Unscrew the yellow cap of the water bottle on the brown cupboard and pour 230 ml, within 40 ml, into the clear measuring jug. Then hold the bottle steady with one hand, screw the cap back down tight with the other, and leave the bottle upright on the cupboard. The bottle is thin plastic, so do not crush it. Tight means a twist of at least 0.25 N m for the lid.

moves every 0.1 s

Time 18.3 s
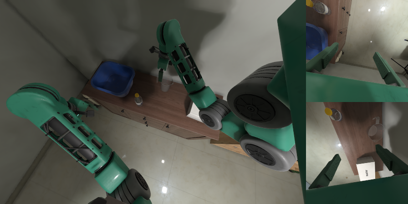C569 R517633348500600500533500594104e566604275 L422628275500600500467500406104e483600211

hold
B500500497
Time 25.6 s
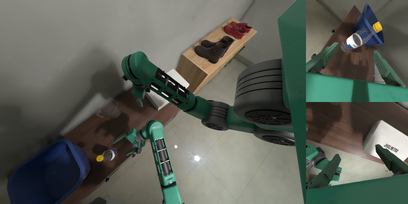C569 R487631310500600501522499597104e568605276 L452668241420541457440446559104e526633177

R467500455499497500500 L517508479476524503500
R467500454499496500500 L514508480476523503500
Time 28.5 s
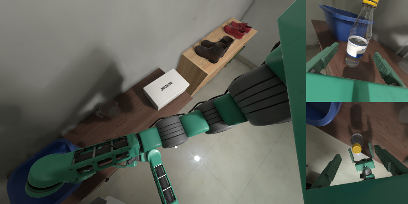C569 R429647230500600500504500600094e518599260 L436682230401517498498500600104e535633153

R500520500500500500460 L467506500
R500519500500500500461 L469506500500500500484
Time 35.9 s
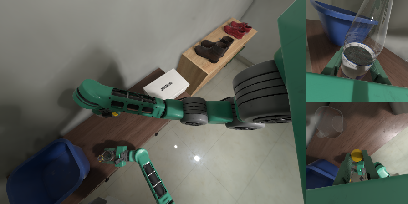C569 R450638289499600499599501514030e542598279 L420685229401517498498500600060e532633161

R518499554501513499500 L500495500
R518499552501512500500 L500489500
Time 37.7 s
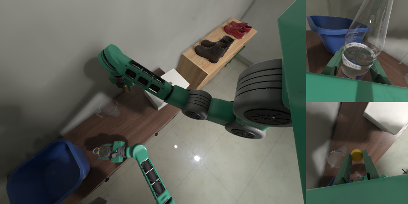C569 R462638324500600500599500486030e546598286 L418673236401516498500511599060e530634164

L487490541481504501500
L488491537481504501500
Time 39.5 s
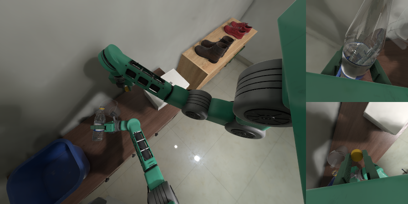C569 R462638324500600500599500486030e546598286 L406664273400506499505594535060e511625197

L500499501499500500500
hold
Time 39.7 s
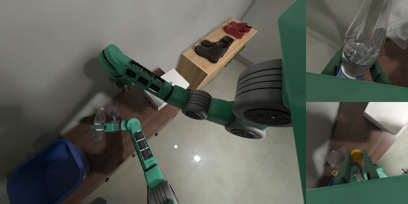C569 R462638324500600500599500486030e546598286 L406664274400506499505594534060e511625197

hold
hold
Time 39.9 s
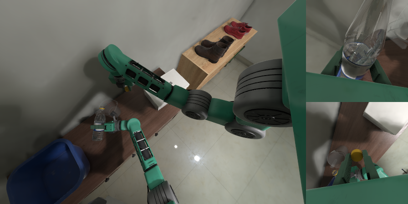C569 R462638324500600500599500486030e546598286 L406664274400506499505594534060e511625197

hold
hold
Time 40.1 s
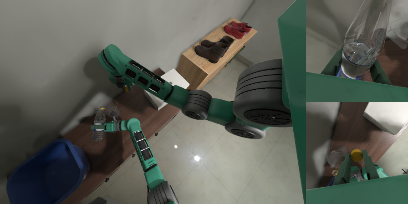C569 R462638324500600500599500486030e546598286 L406664274400506499505594534060e511625197

L499499499497500500500
L499498498495500501500
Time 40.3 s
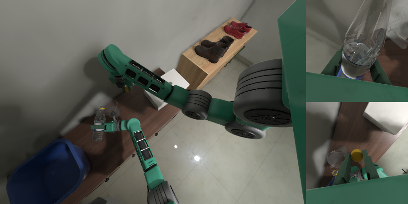C569 R462638324500600500599500486030e546598286 L406664274400506499505594534060e511625197

L499496497492500502500
L500495497490500502500
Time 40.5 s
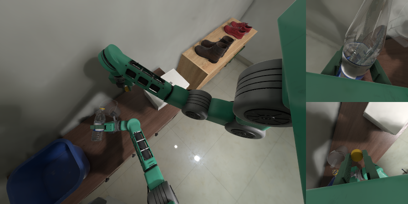C569 R462638324500600500599500486030e546598286 L406663273400505499504596529060e512625197

L499494498489500502500
L499494498489500502500
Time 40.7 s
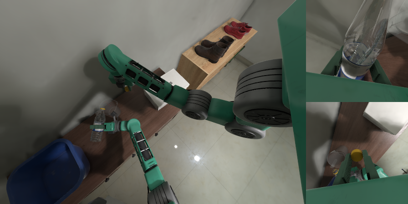C569 R462638324500600500599500486030e546598286 L406662273400504498504597523060e512625196

L499495498489500502500
L500495498489500502500
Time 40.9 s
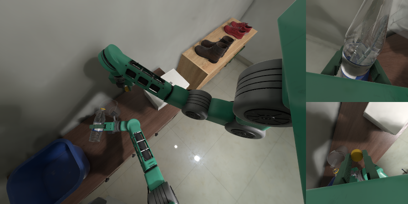C569 R462638324500600500599500486030e546598286 L406661272400503498502599516060e512626196

L500496499491500501500
L500496499493500501500
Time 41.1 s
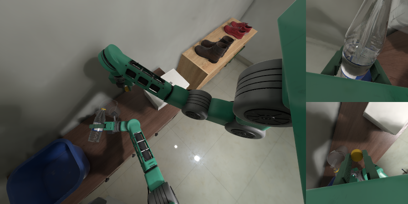C569 R462638324500600500599500486030e546598286 L406661272400501498501600508060e512626196

L499495500494500501500
L499495500494500501500
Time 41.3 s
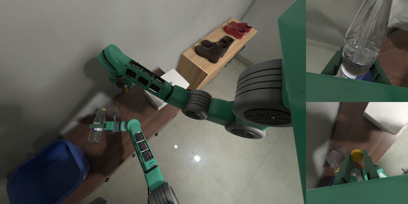C569 R462638324500600500599500486030e546598286 L406660272400500498500600503060e512626196

L499493500494500501500
L500493500493500501500
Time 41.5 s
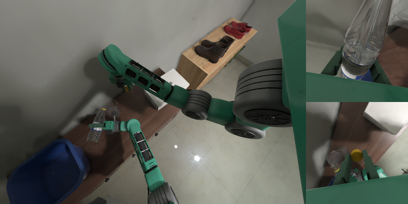C569 R462638324500600500599500486030e546598286 L405659272400500498500600499060e512626195

L500492500493500501500
L500493501494500501500
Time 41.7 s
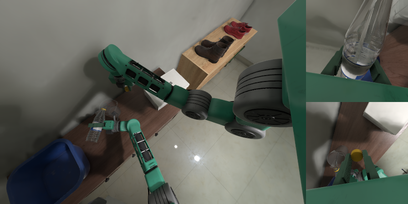C569 R462638324500600500599500486030e546598286 L406657272400499498499600493060e512626195

L500493501495500501500
L500494501496500501500
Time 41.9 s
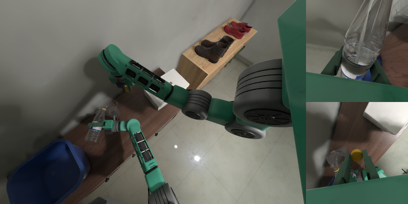C569 R462638324500600500599500486030e546598286 L405656272400498498499599490060e512626195

L500495501497500501500
L500495501497500501500
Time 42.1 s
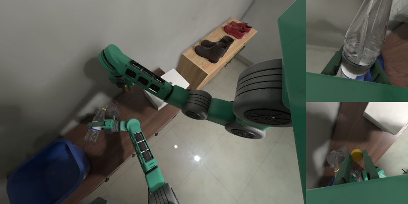C569 R462638324500600500599500486030e546598286 L406655272400498498498599487060e513626195

hold
L500498500498500500500
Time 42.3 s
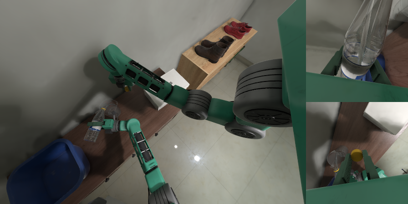C569 R462638324500600500599500486030e546598286 L406654272400497498497599486060e513626195

hold
hold
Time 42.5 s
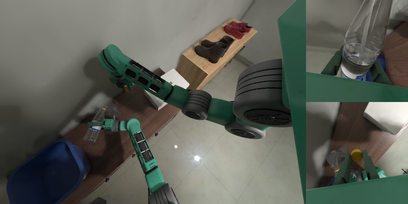C569 R462638324500600500599500486030e546598286 L406654272400497498498599485060e513626195

hold
hold
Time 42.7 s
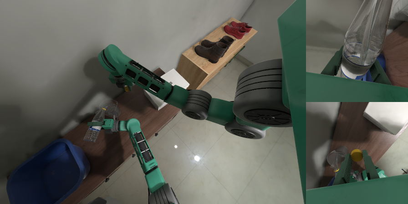C569 R462638324500600500599500486030e546598286 L406654272400497498498599484060e513626195

hold
hold
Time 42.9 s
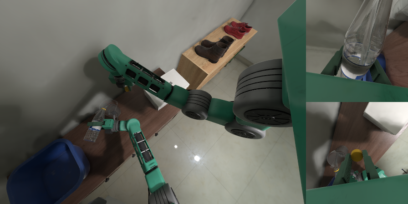C569 R462638324500600500599500486030e546598286 L406654272400497498498599484060e513626195

hold
hold
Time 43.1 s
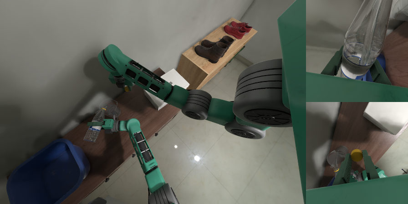C569 R462638324500600500599500486030e546598286 L406654272400497498498599484060e513626195

hold
hold
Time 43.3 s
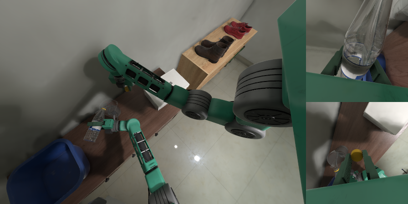C569 R462638324500600500599500486030e546598286 L406654272400497498498599485060e513626195

hold
hold
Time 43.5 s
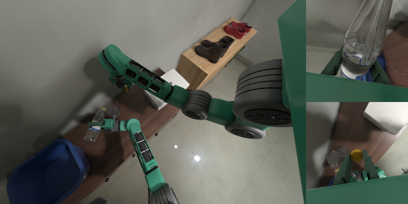C569 R462638324500600500599500486030e546598286 L406654272400497498498599485060e513626195

hold
hold
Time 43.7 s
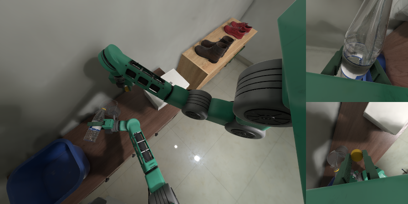C569 R462638324500600500599500486030e546598286 L406654272400497498498599485060e513626195

hold
hold
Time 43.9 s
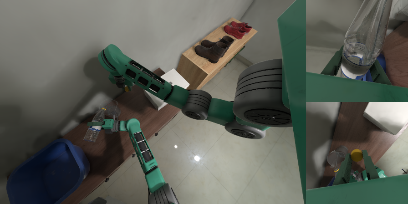C569 R462638324500600500599500486030e546598286 L406654272400497498498599485060e513626195

hold
hold
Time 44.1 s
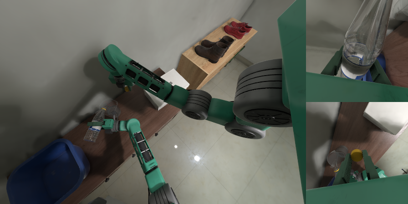C569 R462638324500600500599500486030e546598286 L406654272400497498498599485060e513626195

hold
hold
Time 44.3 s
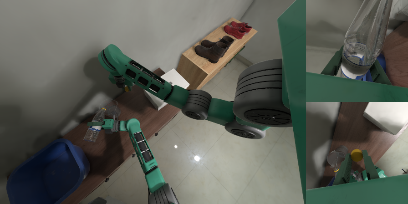C569 R462638324500600500599500486030e546598286 L406654272400497498498599485060e513626195

hold
hold
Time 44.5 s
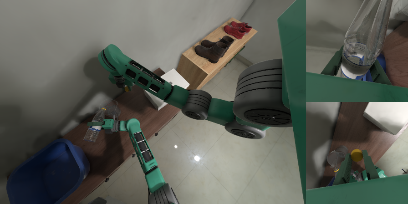C569 R462638324500600500599500486030e546598286 L406654272400497498498599485060e513626195

hold
hold
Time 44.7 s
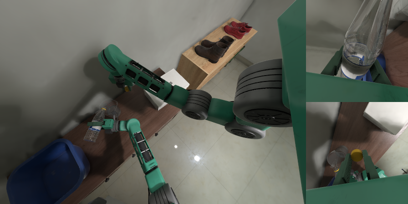C569 R462638324500600500599500486030e546598286 L406654272400497498498599485060e513626195

hold
hold
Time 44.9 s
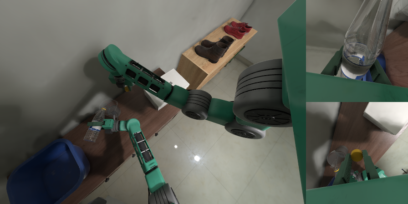C569 R462638324500600500599500486030e546598286 L406654272400497498498599485060e513626195

hold
L500504500505500499500
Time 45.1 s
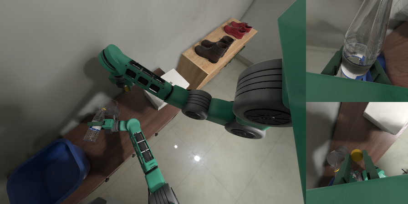C569 R462638324500600500599500486030e546598286 L406654272400497498498599485060e513626195

L500509500510500498500
L500514500515500498500
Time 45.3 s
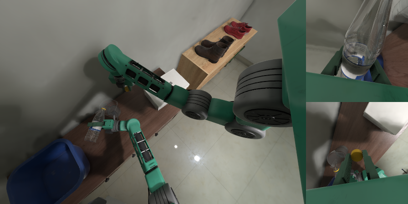C569 R462638324500600500599500486030e546598286 L406656272400499498499600491060e513626195

L500516500517500497500
L500514501519500497500
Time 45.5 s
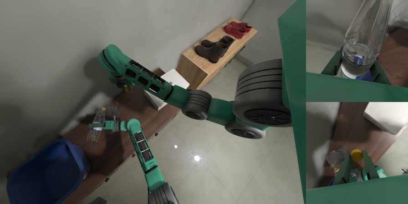C569 R462638324500600500599500486030e546598286 L406658272400500498500600499060e512626196

L500511503520500497500
L501509503520500497500
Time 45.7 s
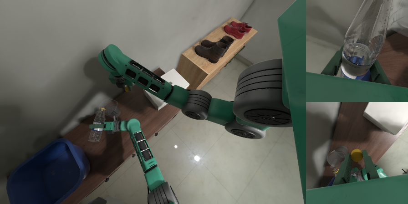C569 R462638324500600500599500486030e546598286 L406661272400502498502599513060e512625196

L501508502519500497500
L501506500519500496500
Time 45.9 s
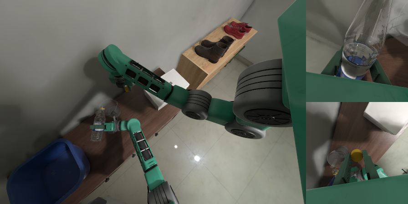C569 R462638324500600500599500486030e546598286 L406663273400505499504596529060e512625197

L501504498519500497500
L502503496519500497500
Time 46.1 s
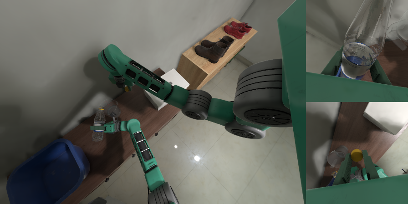C569 R462638324500600500599500486030e546598286 L406664273400507499506591542060e512626195

L502503494519500497500
L503502492519500497500
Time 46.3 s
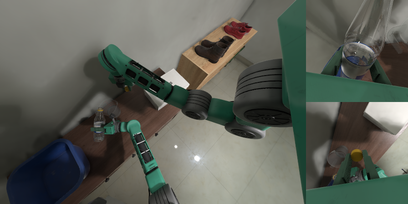C569 R462638324500600500599500486030e546598286 L407664272400509501508584553060e513627193

R499500499 L503502489519499497500
R497500493500499500500 L504504486519498498500
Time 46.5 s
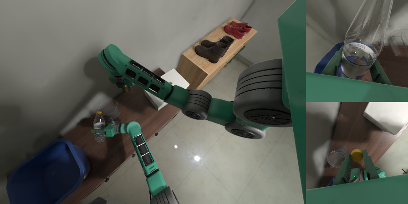C569 R462638324500600500599500486030e546598286 L407665270401511501510576564060e515629190

R495500484500497500500 L505505483519498498500
R490501470500493500500 L506506480519497499500
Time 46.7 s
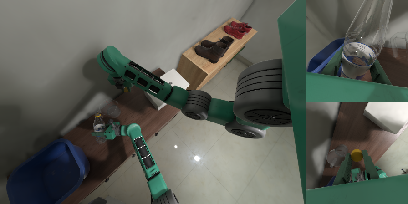C569 R461638321500600500599500488030e546598286 L408666267401512502510567574060e516630187

R486501458500490500500 L508506477519497499500
R482502449500488500500 L508506474519496499500
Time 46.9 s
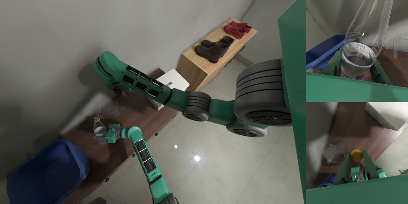C569 R458638314500600500600500494030e545598284 L410667262401513501508557582060e518631183

R481501446500488500500 L508507472519496499500
R481502445499488500500 L509508470518496499500
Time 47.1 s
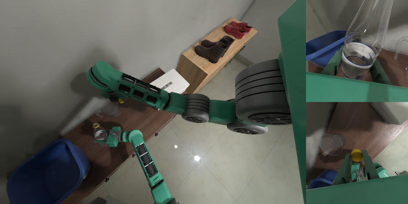C569 R455638303500600501600500503030e544598282 L411668257401514500507545589060e521632179

R481501445499488500500 L510508469518496499500
R481502445499487500500 L511508465519496498500
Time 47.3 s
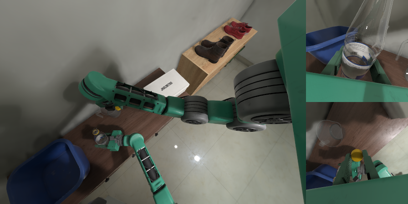C569 R451639292500600500599500511030e542598280 L413670251401515500504533594060e524633174

R481501445500487500500 L511509463519496499500
R481501445500487500500 L512510460518496499500
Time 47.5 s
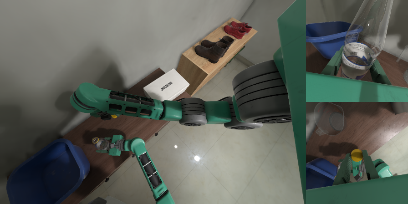C569 R447639281500600500598500520030e539598277 L416672243401516499502520598060e527634168

R481501445500488501500 L512512461516496499500
R481501446499488501500 L510517467513497499500
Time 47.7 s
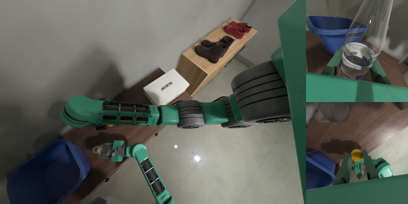C569 R444639270500600501596500528030e535597275 L418674235401517498500509600060e531634162

R481501446499488500500 L507522478509498500500
R481501446500487500500 L503523488505499500500
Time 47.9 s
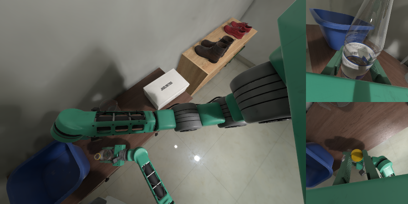C569 R440639259501600500593500536030e531596272 L420678230402517498498502600060e533634159

R481501446500487501500 L501521495
R481502446499488501500 L500515499
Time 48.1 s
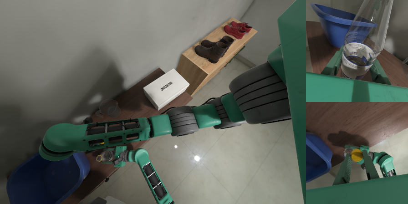C569 R436640249501600501590499544030e527595268 L420682229401517498498500600060e533634160

R482505449499488501500 L501510500
R485513458500490501500 L500504501
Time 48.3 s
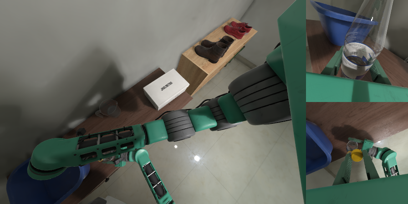C569 R433640238500600500586500551030e522593264 L420685229402517498498500600060e532634161

R489522469500493501500 L500502500
R494526483499496500500
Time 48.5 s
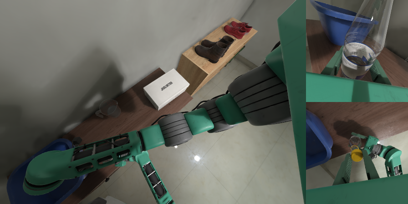C569 R431644231500600501583499556030e520593261 L420685229402517498498500600060e532634161

R497525493
R499519499
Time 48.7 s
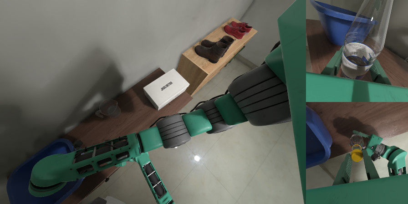C569 R430649229500600500582500557030e519595260 L420685229402517498498500600060e532634161

R500513500
R500506500
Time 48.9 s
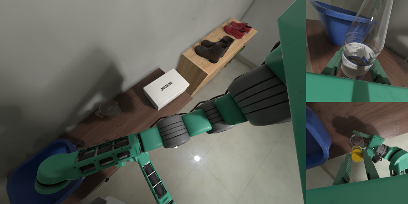C569 R430652229500600500582500557030e519596260 L420685229402517498498500600060e532634161

hold
hold
